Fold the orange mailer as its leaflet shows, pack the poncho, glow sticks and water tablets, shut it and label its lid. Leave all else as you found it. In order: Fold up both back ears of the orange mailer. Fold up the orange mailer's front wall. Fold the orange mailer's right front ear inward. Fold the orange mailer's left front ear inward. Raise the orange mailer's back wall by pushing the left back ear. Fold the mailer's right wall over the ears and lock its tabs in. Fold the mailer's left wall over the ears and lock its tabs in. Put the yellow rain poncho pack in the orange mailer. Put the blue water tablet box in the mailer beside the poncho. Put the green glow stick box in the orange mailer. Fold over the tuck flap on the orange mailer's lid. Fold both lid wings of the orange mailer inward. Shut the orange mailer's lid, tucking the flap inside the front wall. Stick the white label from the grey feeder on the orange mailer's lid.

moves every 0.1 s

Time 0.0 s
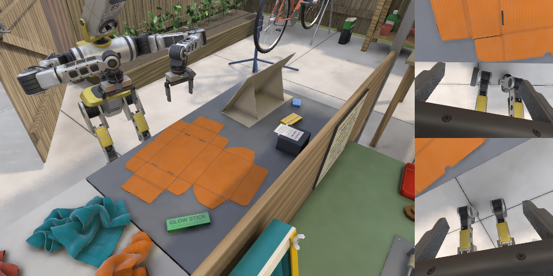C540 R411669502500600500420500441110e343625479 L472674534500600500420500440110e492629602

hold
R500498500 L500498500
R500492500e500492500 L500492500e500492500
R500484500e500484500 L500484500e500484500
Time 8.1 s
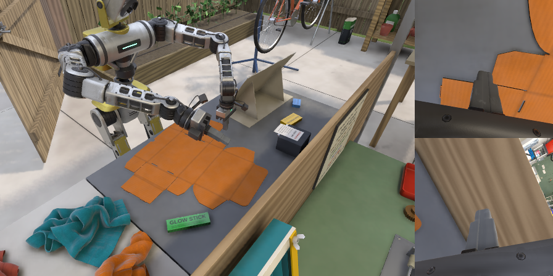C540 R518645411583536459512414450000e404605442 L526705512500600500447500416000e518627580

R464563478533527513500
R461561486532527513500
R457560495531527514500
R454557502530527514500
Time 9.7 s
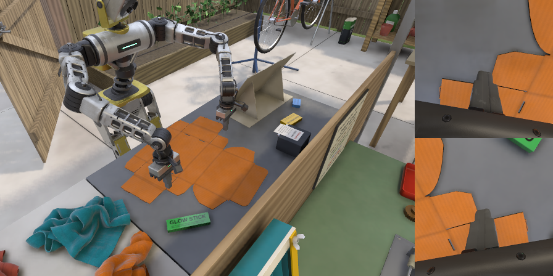C540 R467702418504600495442498419000e402618440 L525708512500600500447500415000e518628579

R500529500504496503500 L500527499
R500527500504496502500 L501518500
R499522500 L500509500
R500517500500499501500
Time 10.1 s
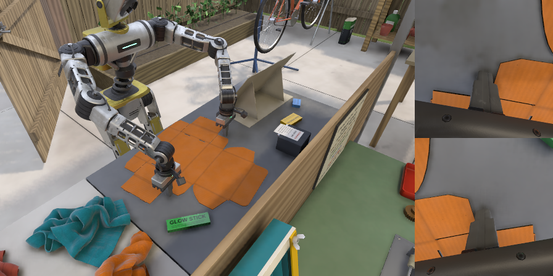C540 R467714419501600500446501416000e407628444 L526715511500600500447500415000e516632577

R501510499
hold
hold
R503503503 L498503497
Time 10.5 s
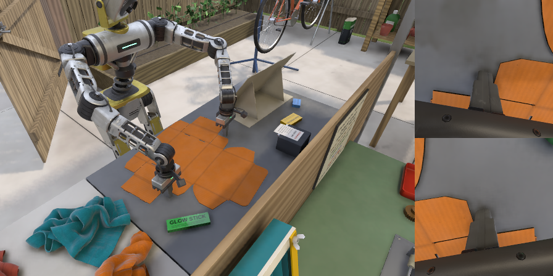C540 R467715419500600500446500416000e408629445 L526715511500600500447500416000e516632577

R505501507 L496501494
R507501510 L493500490
R507499510 L493499490
R506492509 L496492493
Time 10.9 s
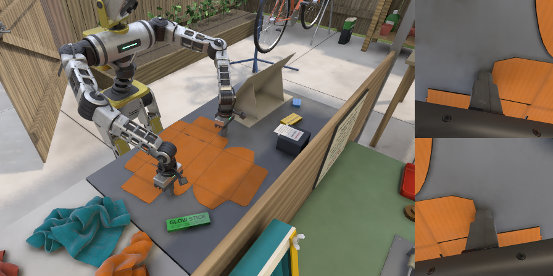C540 R468715420499600499446498416000e408628445 L524715510501600502447502415000e516633575

R507484510 L495483492
R508478512e499482497 L492477488
R510476516 L490476485
R514476523 L486475478
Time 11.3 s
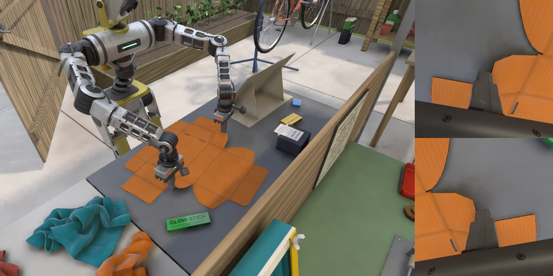C540 R469706422499600498446497416000e407622443 L523707508501600502447502415000e517629575

R518479529 L482477471
R521487535504499498500 L478484465497501502500e494493476
R523497537505499498500 L477496464496501503500e492498474
R520501532505500497500 L480501467494500503500
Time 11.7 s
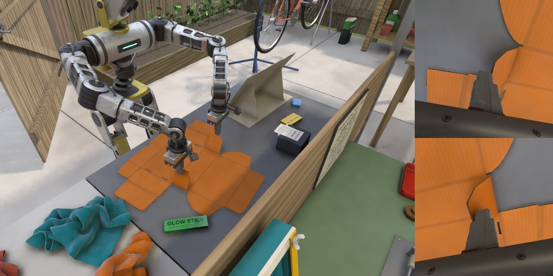C540 R478699436501600502447502416000e411618445 L514699493499600498446498416000e514626565

R520507533507500495500 L480507469492500504500
R517518528509500494500 L483518472492500505500
R514525522508500495500 L486525476492500505500
R510527516505500497500 L490527483494500503500
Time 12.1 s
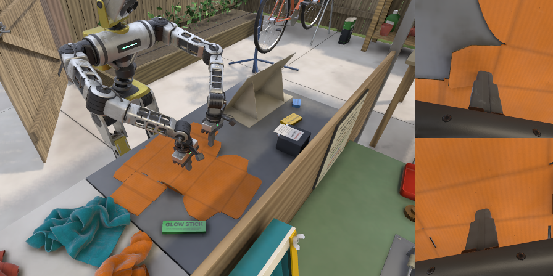C540 R485708448508599513447516416000e414625448 L507708482491599487447484417000e510632559

R507521510 L494521491
R499495498498500501500e500493499 L502495503502500498500
R492467486494500503500e494471491 L509467514506500496500e510477505
R485456476491500505500e490465489 L515454524508500495500e514468511
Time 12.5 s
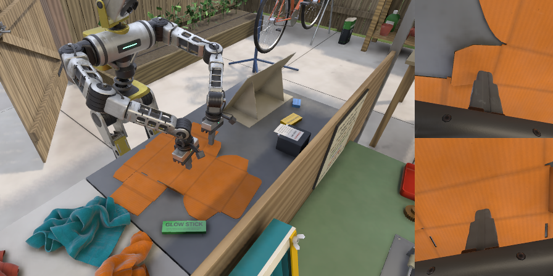C540 R485705446506599510447512416000e415623448 L508705483494599490447488416000e510631559

R481460476491499506500e489468490 L516458527509502494510
R474470492494491504500 L509466514505513495508
R468479512497482501500 L498472496499525497519
R465491527499476499500 L490483486496530497500
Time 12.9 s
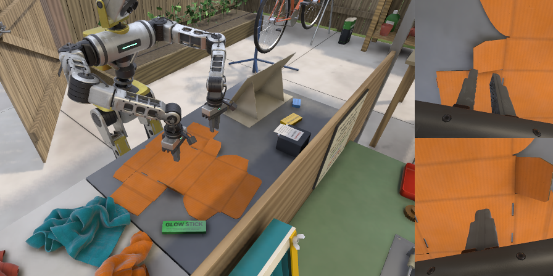C540 R472690445501600500463501407000e406610442 L511688488501600495427497432028e514621562

R466501535500473499500 L487493481494532497526
R467507539501472499500e479494492 L486500480494533498500
R467508540501471499500e482494494 L485504480495533498519
R467508541501471499500 L484509480495533498500
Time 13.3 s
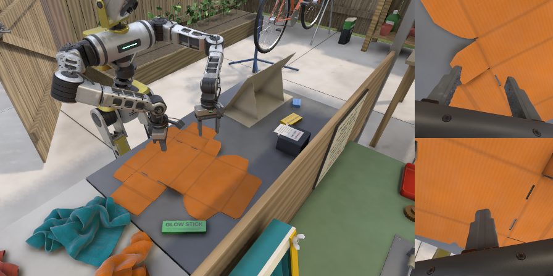C540 R457693462503600502505501400000e395607438 L504688479499599487403496475065e512622558

R468508541500471500500 L484513480495533499505e492509487
R469508541499470500500 L484517479495533499500e490509485
R469508541499470500500 L482522479495533499500
R468510540499470501500 L481528479495533499500
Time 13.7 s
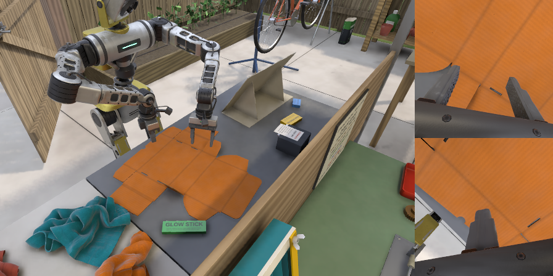C540 R444696480503600501549500413000e394607438 L497697470492598481403497526070e507627552

R469512539499470502500 L482533481495532499500
R471518537499470502500e521508507 L488537487496523499500
R474525532499472501500 L495537494497513500500
R483531520500480501500 L499532499499506500500
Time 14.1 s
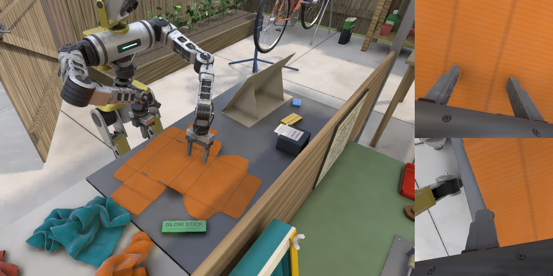C540 R433704494501600500579499438000e402612440 L492711466487597480415499552070e500637546

R492533508500489501500e503534502 L500525500
R498525502e498528500 L500514500
R500516499e499516501 L499514500500500500500
R502507498500500500500
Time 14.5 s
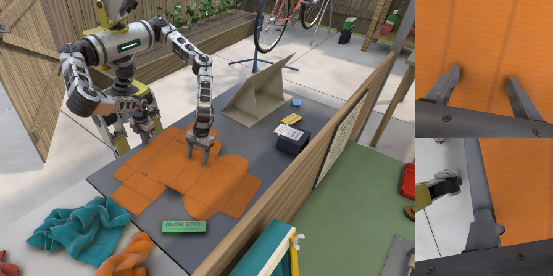C540 R430715497500600500584500446000e403622441 L492714466487597479416500554069e498639545

hold
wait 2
R501501499 L499514500
hold
R506494493502499499510 L502505504501493500492
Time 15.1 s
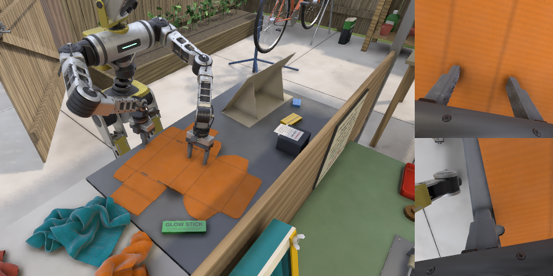C540 R431715496500600500585500447000e403623441 L492714466487597479415500553070e498639545

R516483481504499497500 L506490510503480501500e514486510
R524480472505498495530 L511477518505470502477e520479516
R528485468505498494500 L515470522505467502500
R530490465505498495540 L517475525506467502482
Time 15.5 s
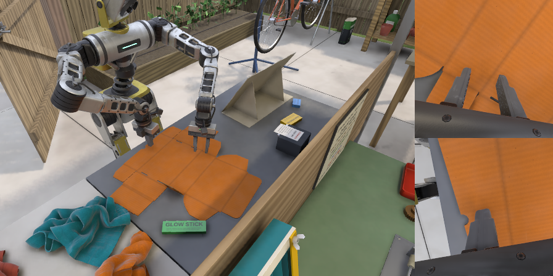C540 R441708484508599507586497449006e394615438 L498705474494598482401496512025e506633552

R532493464505498496540 L519480525506467503500
R532494465505499496540 L520483525506467502486
R531494465505500497500 L521486526506467502500e511488516
R531494465504500498509 L521489526506467502495e510488516
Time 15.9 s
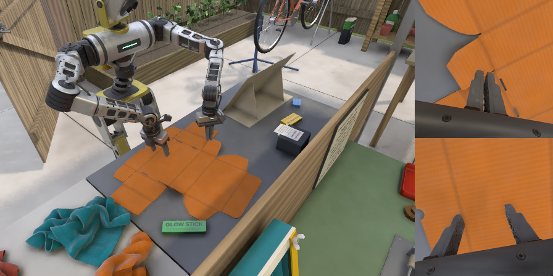C540 R455704468512598515586497449070e390614436 L507697485498599489408494462000e512627560

R532495465503500499500 L521493526506467501500
R531496465503501500500 L520499525507467501500
R531497465502502500500e518507506 L518507524506468501500
R531501465502502500500 L514518519505473501500
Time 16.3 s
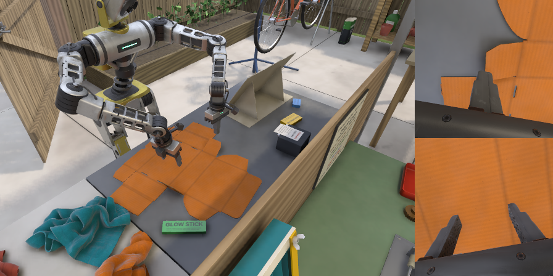C540 R469703452513597519585499448070e396617438 L515698495500600497436498423000e515625566

R531506465 L508530510503482501500
R524515472501501500500 L503530503502491500500
R513525484 L500520501
R504529494 L499510500
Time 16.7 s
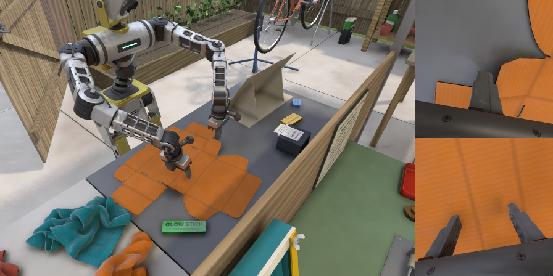C540 R477709443512597521585501447070e406626443 L516708497500600500447500415000e513631566

R501526498
R500518499 L500501500
R499514500
hold
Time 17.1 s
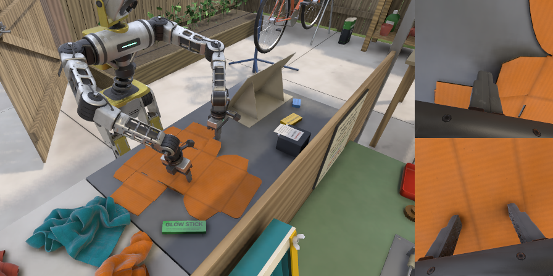C540 R477714442513597521585500447070e407630445 L516709497500600500446500416000e513631565

hold
hold
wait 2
L502502497
hold
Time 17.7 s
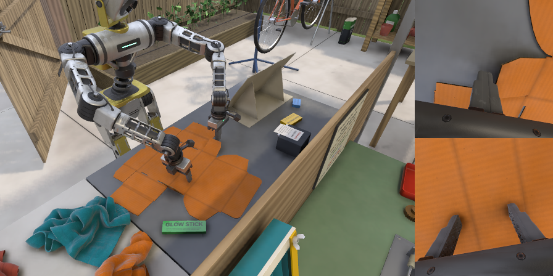C540 R477714442513597521585500447070e407629445 L516709497500600500446500416000e513632565

hold
hold
L499502496
L497503493
L497503492
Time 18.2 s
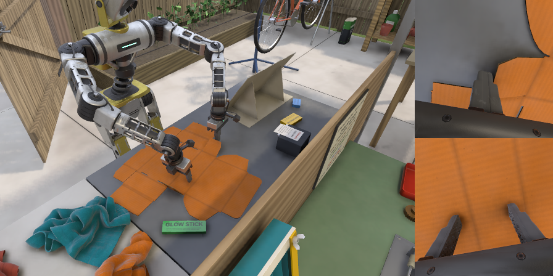C540 R477714442513597521585500447070e407629445 L515710496500600500446500416000e512632564

L497501492
L495491489
L492480484
L487477477e496488484
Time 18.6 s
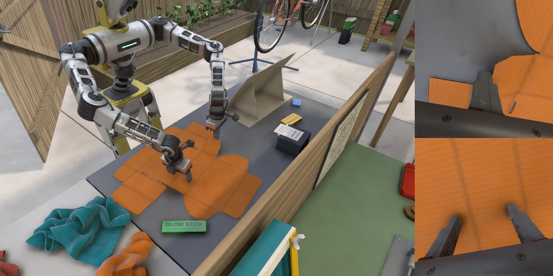C540 R477714442513597520585500447070e407630445 L514705493501600501447501415000e511630561

Re502503501 L484481472e492489479
L482489468498500502500e489494478
L482496468497500503500
L482503468495500503500
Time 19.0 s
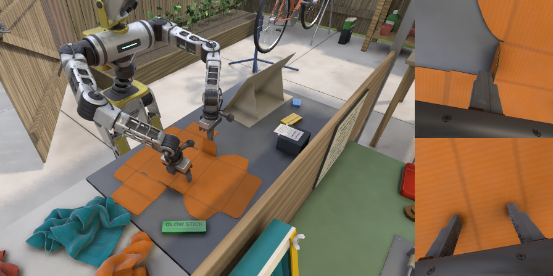C540 R477714442513597521585500447070e407629445 L506699481499600498446497416000e507628552

L483511469493500504500
L485520473492500505500
L488526478493500505500
L491528484495500503500
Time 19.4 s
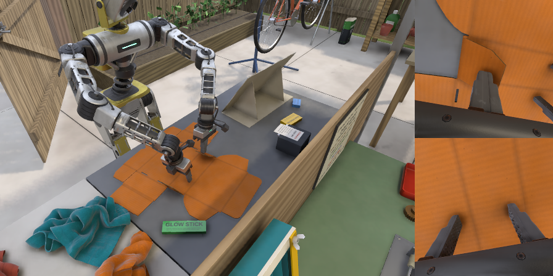C540 R477714442513597521585500447070e407629445 L499706469492599487447485416000e501634546

L496522490
L503495502503500499500
L510468513507501496500e513475506
L517457522509500494500
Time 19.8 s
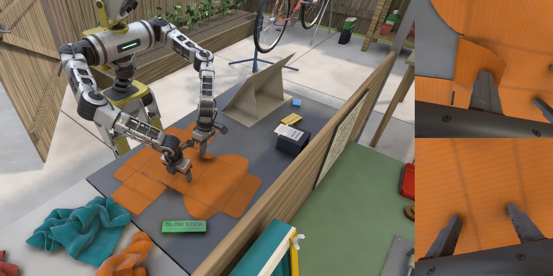C540 R477714442513597521585500447070e407629445 L498707469493599489447486416000e501632545

L518460526509502494510
L509466513505513496508
R498511501 L499473496499524497528
R493496504 L492484484496530497500
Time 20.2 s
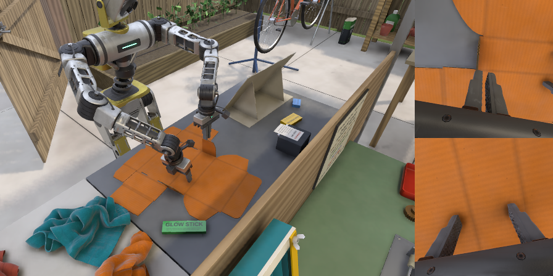C540 R477714442513597521585500447070e407629444 L503689475501600496431497427020e506623549

R486481509499500500492 L489494481495533498526
R476475516498500500500 L486499480495533498500e493498492
R465481523498499500477 L485503481494533498519
R461490527498499500500e470477488 L484508480494533498500
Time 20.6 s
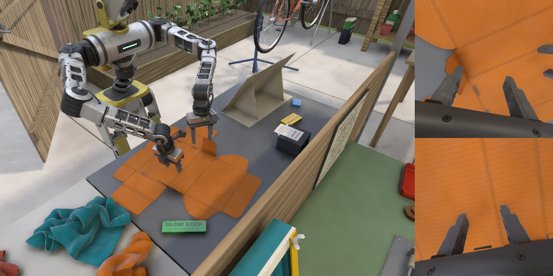C540 R469707448512597519585499447048e396620438 L498687468500599488407496464060e503623545

R461495529498499500484 L484513480495533498505
R461497530498499501500 L482518480495533499500
R460499530497499502482 L481523479495533499500
R461498529496500502500e478499496 L481528478495533499500
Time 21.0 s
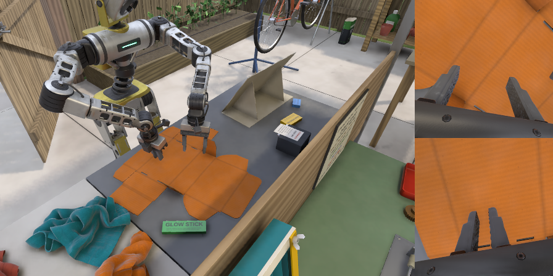C540 R450704462512598514586497448012e385613435 L489695458493598482402497520070e496628539

R461499530496500503488 L482534481495532499500
R461499529495500504500 L488538487496524499500
R461500529494501505500 L495537494497514499500
R460504528494502506500 L499532499
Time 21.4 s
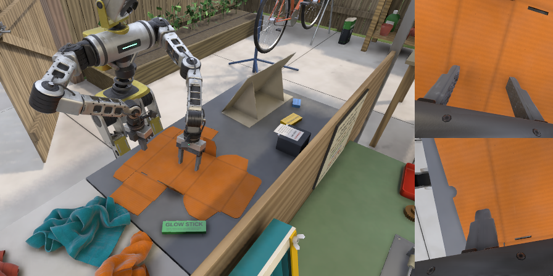C540 R435703474508599507586497448000e379613434 L484709452487597480414499551070e484638532

R463509526494502507500e501519501 L500525499
R476519517496501505500e505523501 L501515499
R490529505
R498525499
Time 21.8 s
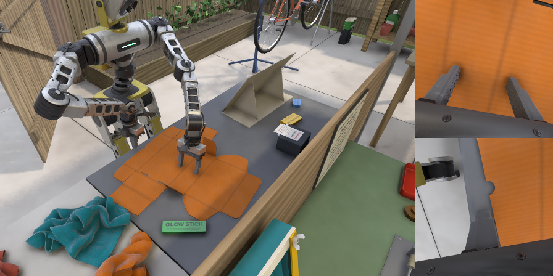C540 R422711483501600500585499447000e381622435 L484714452487597480416500554070e479639530

R501515499e499513501 L500515500500500500500
R501507499
R501503498
hold
hold
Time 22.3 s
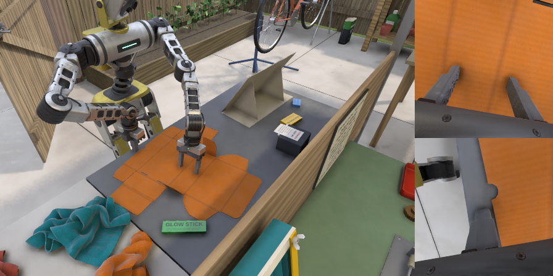C540 R422715484500600500584500447000e381625435 L484714452487597480416500554070e479640530

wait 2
R502501497
hold
R502501497
hold
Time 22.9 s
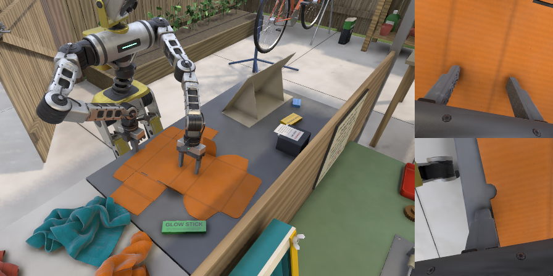C540 R422715483500600500585500447000e381625435 L484714452487597480416500554070e479640530

hold
hold
R510485487501513499500 L507514509
R519470474501525498500 L513514519
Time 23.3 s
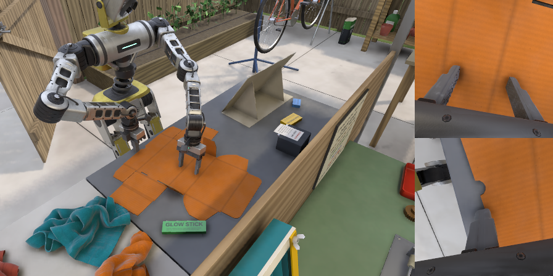C540 R425710479502600500577499436000e379623435 L484714453486597478416500554070e482640532

R526470466502530498500 L519514529e535503528
R530477463502530498500 L522514534
R534483460502531498500 L521513533
R534486459502531499500 L519511530
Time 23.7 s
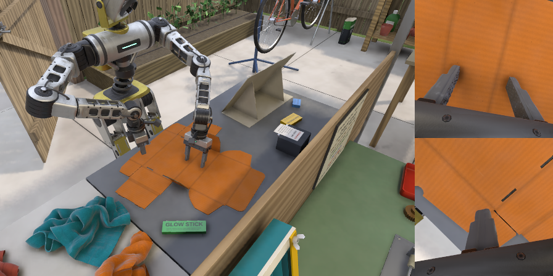C540 R436701465505600502545499411000e374618434 L490714462485596477416500554070e496640543

R534487459502530500500e511493500 L515501525
R535488459501530500500e517494501 L512490519
R535488459501530501500e521496502 L511486518
R533490459501529502500 L512491522
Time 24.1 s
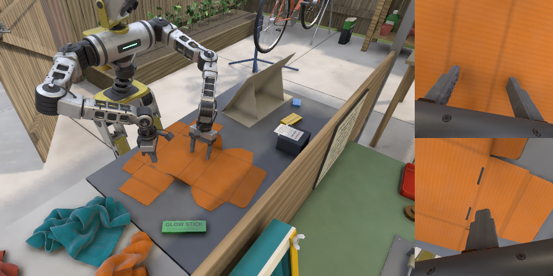C540 R451695447505600502500502400000e381616435 L495710470487597479416500554070e504637551

R534492459500529503500 L513503523
R533496459499528503500 L511510518
R531504460499527503500 L506517510
R528510463499525502500 L502520504
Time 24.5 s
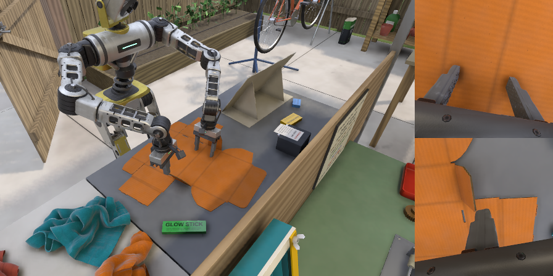C540 R465694429501600501458502409000e396618438 L500714478487597480416500554070e507638558

R517509477499515501500 L501514501
hold
hold
R501502498499500500500
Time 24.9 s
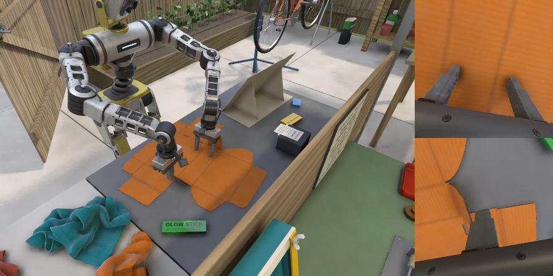C540 R469695423500600500446501416000e402621441 L500714478487597479416500554070e507639558

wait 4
R501502499
hold
hold
R506511507e507502503
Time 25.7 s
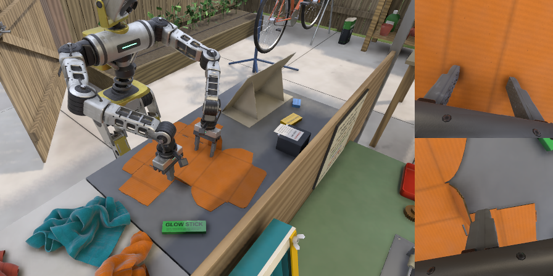C540 R469696423500600500446500416000e402621441 L500714478487597479416500554070e507639558

R511517515500499500500e512506505
R516511522501499500500e513503507 Le498503499
R519502528503500499500
R521503531505500497500
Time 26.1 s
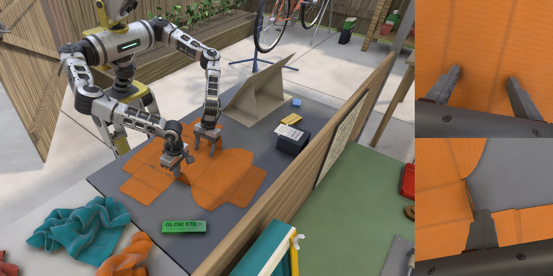C540 R475699433501600501447502415000e408622444 L500714478487597479416500554070e507638558

R520510530507500496500
R517519526508500495500
R515526522508500495500
R511529515506500497500
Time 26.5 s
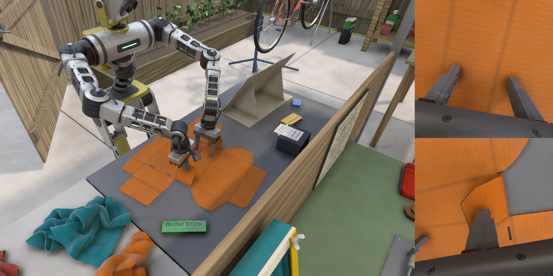C540 R483706445508599512447515416000e411628447 L500714478487597479416500554070e507638558

R507523508
R500496497498500502500
R493468486494500504500e496474491
R487458476491500505500e490467487
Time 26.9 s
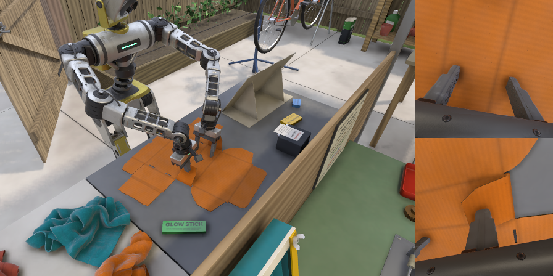C540 R483707445507599512447514416000e412627447 L500714478487597479416500554070e507638558

R482462474491498506500e488471488
R475471490494491504500e480474486
R469480511497483502500e470479484 L500511500
R466492526499476500500e467488485 L496494495500500500500e497503498
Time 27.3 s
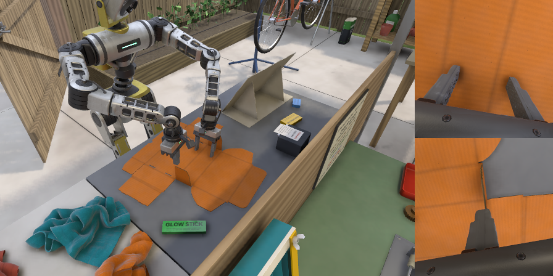C540 R472691441501600500459501409000e402615441 L500714478487597479416500554070e507638557

R466503534501473499500e469496488 L490476486e500490492
R467506539501471499500e474498491 L481472470e492483477
R466507540501471499500e480498494 L477485462
R468509540501471499500 L482509470500499500500
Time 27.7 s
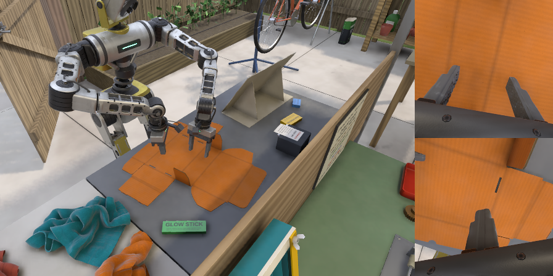C540 R457692457503600501500501400000e390614436 L493706467486597479416500554070e503635548

R468509541500471499500 L491525484
R469508542500470500500 L497529495
R468509541499470501500 L500524499500500499500
R468511540499470501500 L500515500
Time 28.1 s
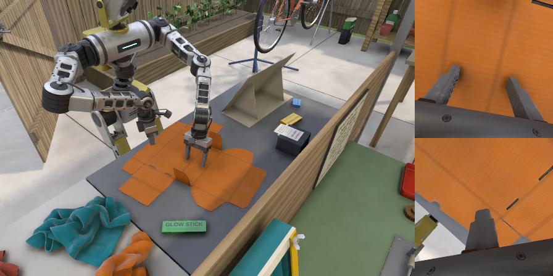C540 R443696475503600501544500410000e387615436 L490714463487597479415500553070e496639543

R469514538499470502500e510504502
R471519534499470502500
R475525530499472502500
R484532519500480501500
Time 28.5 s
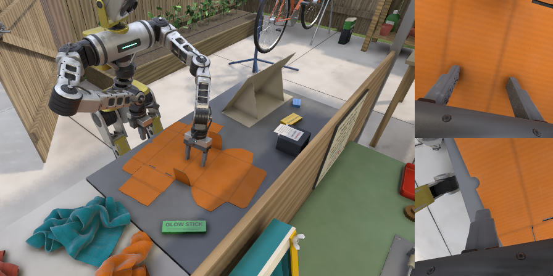C540 R430704491500600500579499439000e392619437 L490714463487597479415500553070e496640543

R494534507500489501500
R499526500
R500515499501499500500
R500507499
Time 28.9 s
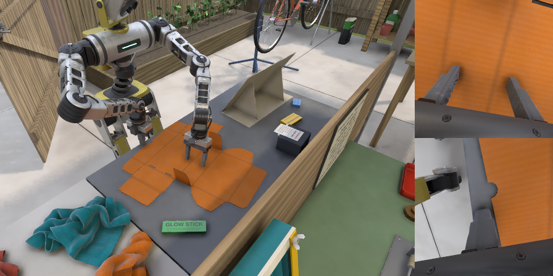C540 R428715494500600500585500447000e395627439 L490714463487597480415500553070e496639543

hold
hold
R505502496
R508502494
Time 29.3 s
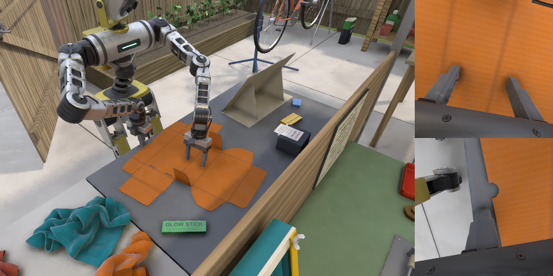C540 R428715494500600500585501448000e395627439 L490714463487597480415500553070e495640543

R513502491
R514500490
R511494492
R512486492
